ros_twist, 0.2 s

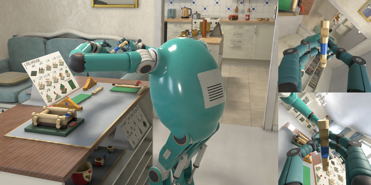R 440 63 345, -28 94 21, 62 1 79, 17, tips 0 -18 145, 12 16 146, -12 16 147. L 460 129 328, 29 -94 -21, 61 1 79, 32, tips 0 25 145, 12 -24 146, -12 -24 146. Base. Camera -1111 1311 669, 71 -64 -30, -67 -74 -1

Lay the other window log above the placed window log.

right_twist: {linear: {x: 0.000, y: 0.000, z: 0.000}, angular: {x: 0.00, y: 0.00, z: 0.00}}
right_gripper: {position: 0.002}
right_thumb: {thumb_x: 0.000, thumb_y: 0.000, thumb_z: 0.000}
right_index: {index_x: 0.000, index_y: 0.000, index_z: 0.000}
right_middle: {middle_x: 0.000, middle_y: 0.000, middle_z: 0.000}
left_twist: {linear: {x: 0.037, y: -0.070, z: -0.033}, angular: {x: -0.06, y: -0.02, z: 0.05}}
left_gripper: {position: 0.032}
left_thumb: {thumb_x: 0.000, thumb_y: 0.000, thumb_z: 0.000}
left_index: {index_x: 0.000, index_y: 0.000, index_z: 0.000}
left_middle: {middle_x: 0.000, middle_y: 0.000, middle_z: 0.000}
cmd_vel: {linear: {x: 0.000, y: 0.000}, angular: {z: 0.00}}
